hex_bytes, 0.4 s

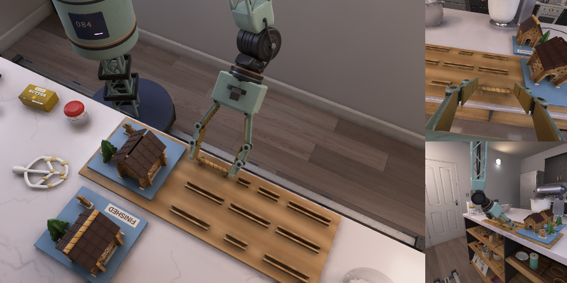R 0 844 489, -34 71 -62, -88 0 48, 108. Base. Camera 892, 0 84 55, 100 0 0

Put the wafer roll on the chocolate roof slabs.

90A8016F4800800800637800800800
